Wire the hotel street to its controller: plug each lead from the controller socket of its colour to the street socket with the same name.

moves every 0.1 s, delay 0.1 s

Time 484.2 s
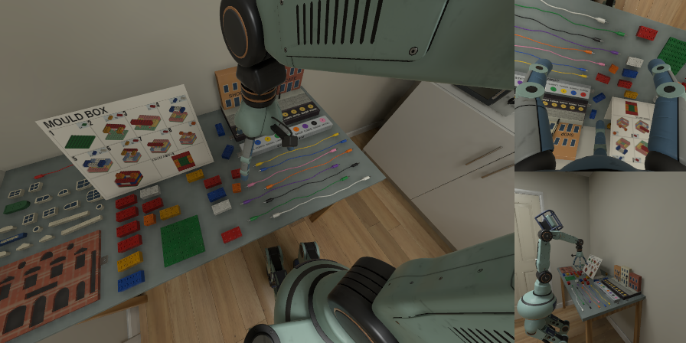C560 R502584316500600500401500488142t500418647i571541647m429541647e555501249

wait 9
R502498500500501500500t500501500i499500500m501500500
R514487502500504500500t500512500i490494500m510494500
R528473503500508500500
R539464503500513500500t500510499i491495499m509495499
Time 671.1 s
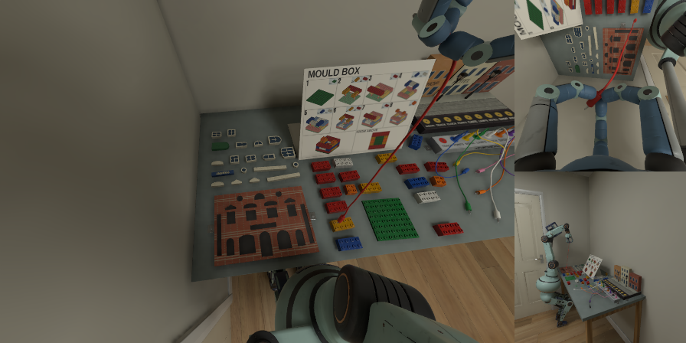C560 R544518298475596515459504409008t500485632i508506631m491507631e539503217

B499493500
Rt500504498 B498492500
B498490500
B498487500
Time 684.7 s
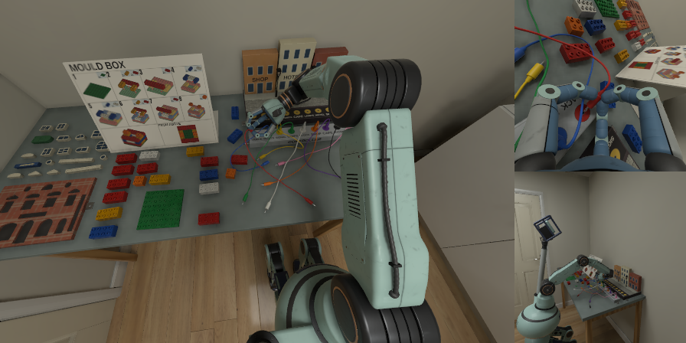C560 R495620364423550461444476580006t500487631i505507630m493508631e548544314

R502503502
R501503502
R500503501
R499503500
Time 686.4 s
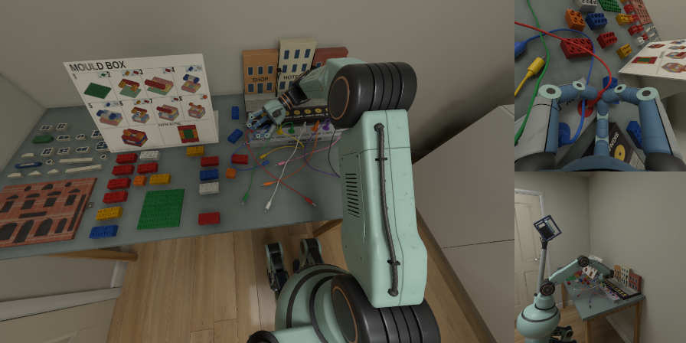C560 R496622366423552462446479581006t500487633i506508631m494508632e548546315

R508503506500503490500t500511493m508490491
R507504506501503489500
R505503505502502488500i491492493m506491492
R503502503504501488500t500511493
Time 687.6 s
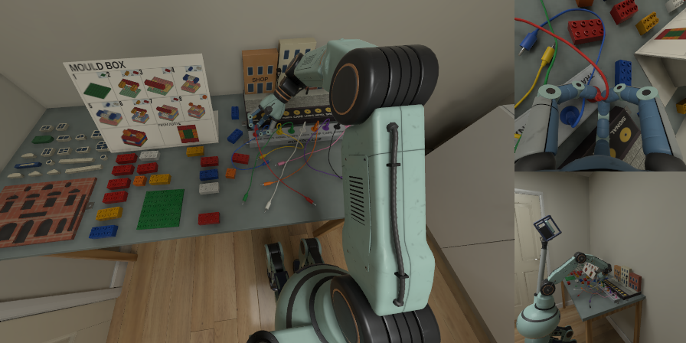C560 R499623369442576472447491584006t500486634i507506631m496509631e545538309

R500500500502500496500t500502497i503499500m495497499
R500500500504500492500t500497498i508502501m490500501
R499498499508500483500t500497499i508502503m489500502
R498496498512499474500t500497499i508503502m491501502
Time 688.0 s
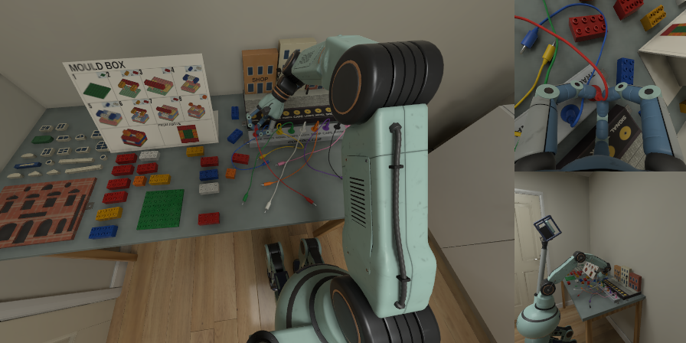C560 R500623369449582475446492584012t500484633i511507631m490508631e544536307

R497493498515499469500t500499500i504502501m496500501
R497493499516500468500i501501500m499500500
R498493500513500475500i499500500
R498494500509500484500m501500500
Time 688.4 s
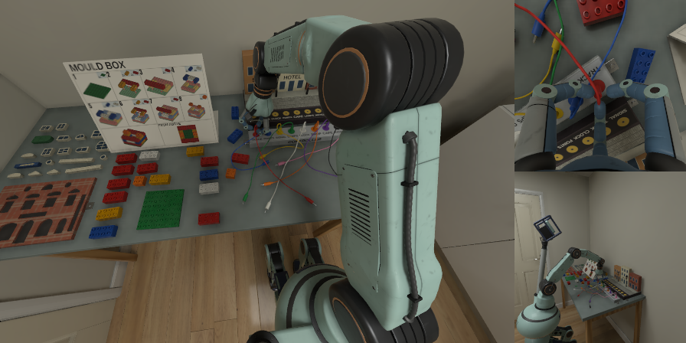C560 R500621369489599494444499583020t500482632i516509633m484509633e536527298

R499497500505500491500
hold
hold
hold
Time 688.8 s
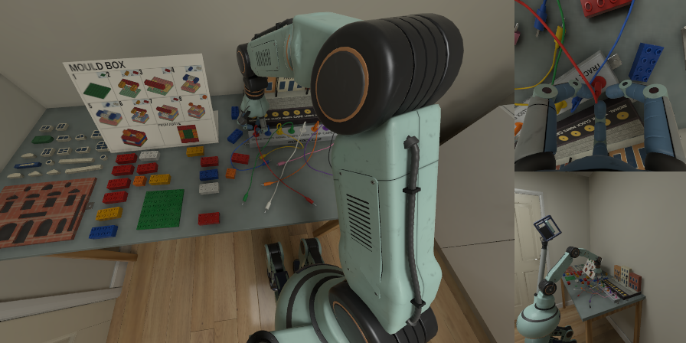C560 R500620369500600501444500583019t500483632i515509633m485509633e533526295

Rt500505500i496497500m505497500
R501501500
Ri496497500
R501502501t500504500i495498500m505497500
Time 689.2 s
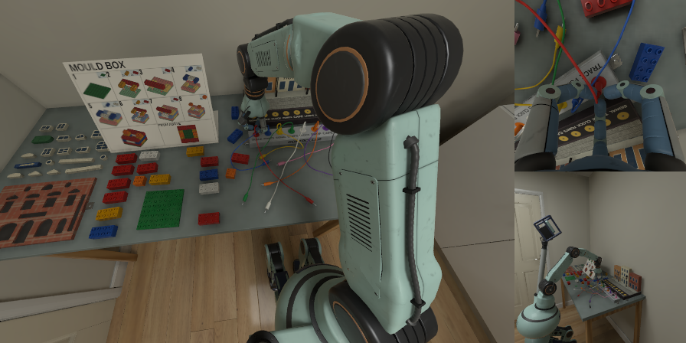C560 R500620369500600500444500583011t500487632i512507633m489507633e533526295

R500503501t500504500i495498500m505497500
R500504500t500502500i495498500m505497500
R500507500t500498500i495497500m500500499
R500512500t500500499i499499499m501499499
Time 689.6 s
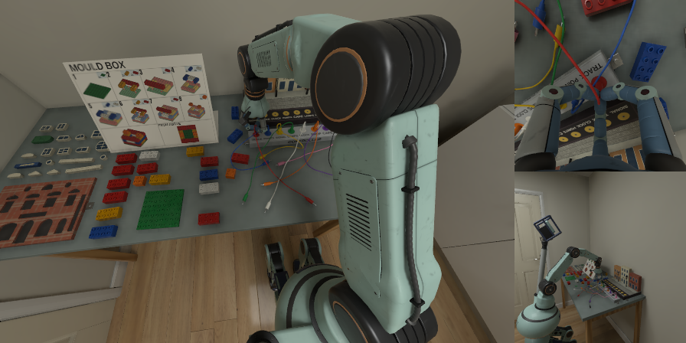C560 R500621369500600501444499583003t500489632i508505633m492505633e533526295

R500515500499500500500t500504498i495497496m506497496
R501516500
R501514500
R501515500t500505499i494497497
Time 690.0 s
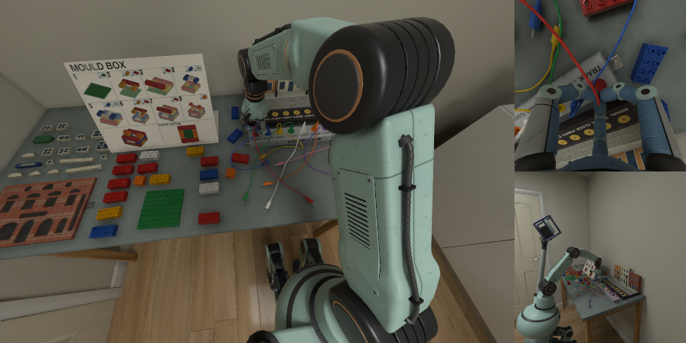C560 R500623370500600501444499583003t500489631i508504631m492504631e532527296

Rm507496497
Rt500506499i493496497m508496497
Ri492495496m508495496
hold
R501513501t500507498i491495495m510494495
R501506501t500508498i490494495
R500499501t500508497i490494494m511493494
R500499501
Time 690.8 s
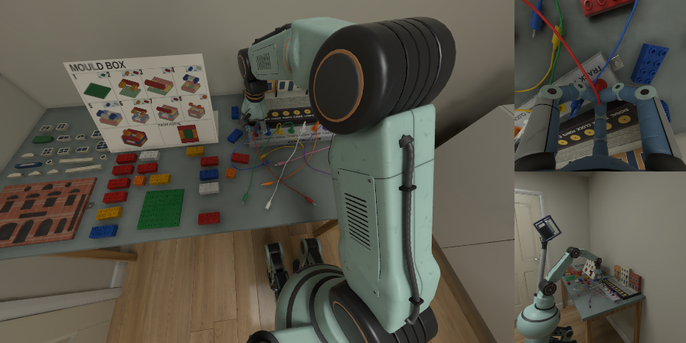C560 R500622369500600500444500583002t500489631i507504631m493505632e532526296

Rt500509495i489494491m512493491
Rt500510494m513492490
Rt500510493i488493489m513492489
hold
R500500501t500505495i493496493m507495492
Rt500495499i505503498m496502498
Rt500488501i512507500m488506500
Rt500487502i514509502m486508501
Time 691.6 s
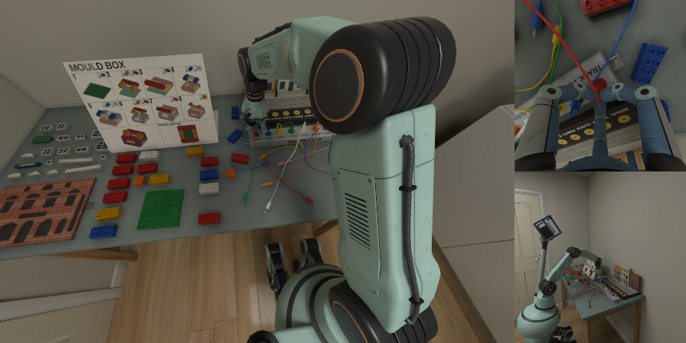C560 R500622369500600500444500583004t500487631i508504630m492505630e532526296

Rt500492501i510506502m490506502
hold
hold
hold
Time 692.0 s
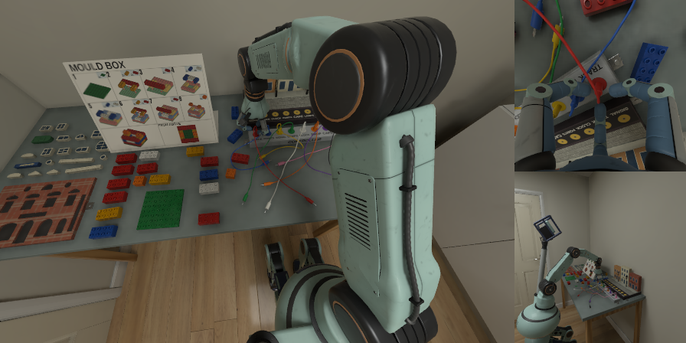C560 R500622369500600500444500583030t500477633i520511632m480511632e532526296

Rt500501500
R500499500
R500496500
R500492500
R500486500
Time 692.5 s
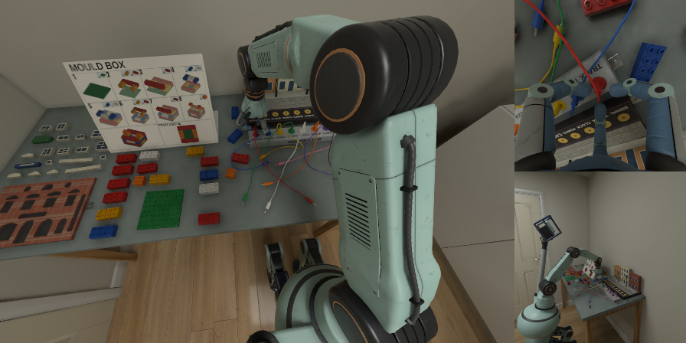C560 R500621369500600500444500583030t500477633i520512632m480512633e533526295

R500479500
R500474500
R500472500
R500478500
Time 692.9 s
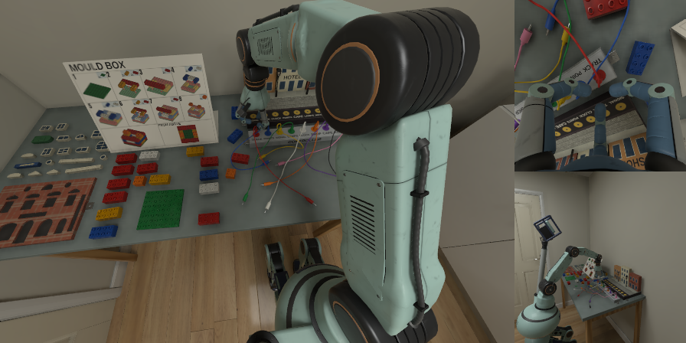C560 R500611369500600500444500583030t500477633i520511632m480512633e533524293

R500486500
R500493500
hold
hold
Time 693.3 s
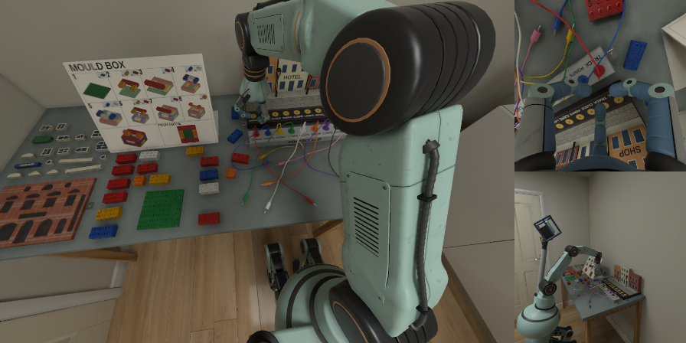C560 R500606369500600500444500583030t500477633i520511632m480512633e534523292

hold
R512500483500506500500t500502499i497498499m503498499
R524500464500514500500t500508496i489494494m511494494
R532498452500521500500t500503499i496497498m505497498
R535499448500526500500t500509496i489493493m512493493
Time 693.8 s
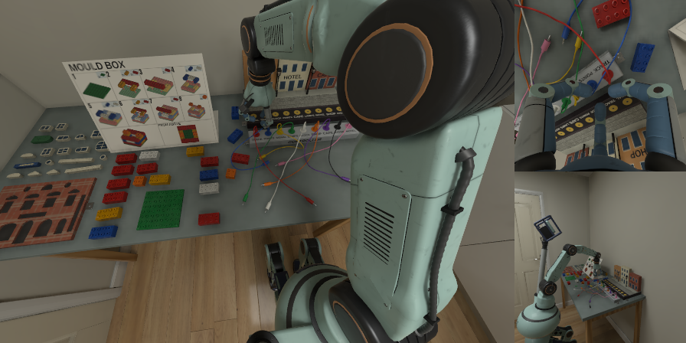C560 R505606362500600500452500588023t500480631i516510631m483510631e538517285

R536500448500531500500t500497502i504502503m496502503
R535500448499533499500i505503504m495503504
R535500448499534499500t500495503
R534500449499534500500
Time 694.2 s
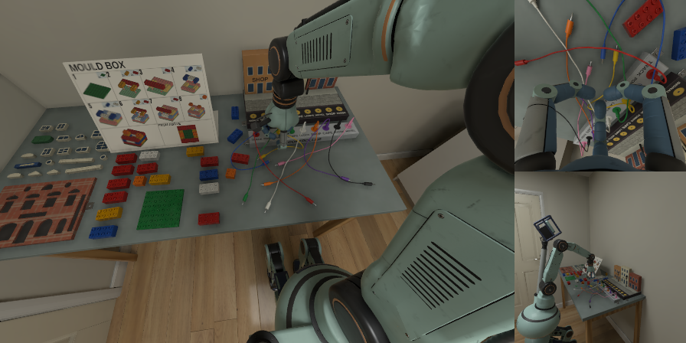C560 R520606339500600501494499600017t500482631i514508630m486508631e547506265

R535501448499534500500
R534505449499532499500
R531516454499527499500
R527527459499523499500
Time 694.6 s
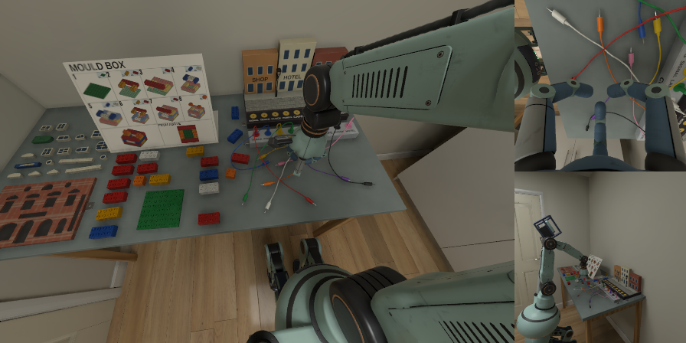C560 R535607317499600501542499591023t500480633i517510632m483510633e554501244

R520530470499516499500
R513526481499508500500
R506519491500503500500
R502513498
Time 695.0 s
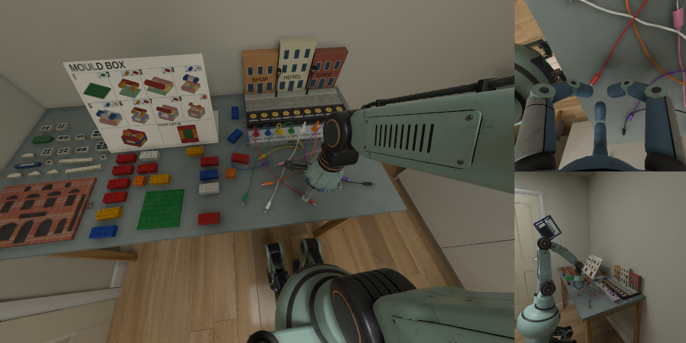C560 R544619303500600500563500577023t500480633i517510632m483510633e554500237

R500508500
R500504500
hold
hold
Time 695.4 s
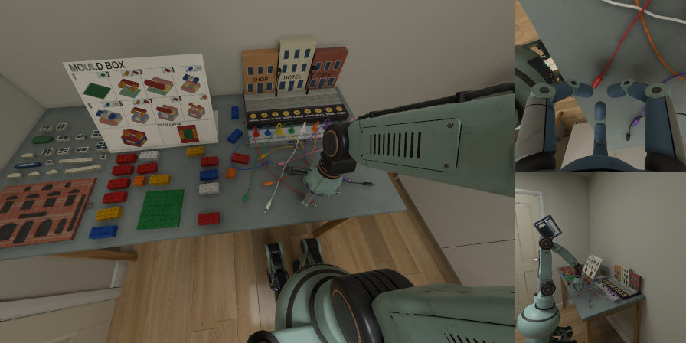C560 R544623303500600500564500577023t500480633i517510632m483510633e554501240

R500508501500501500500
R500516501500502500500
R500519501499503500500
R500518501
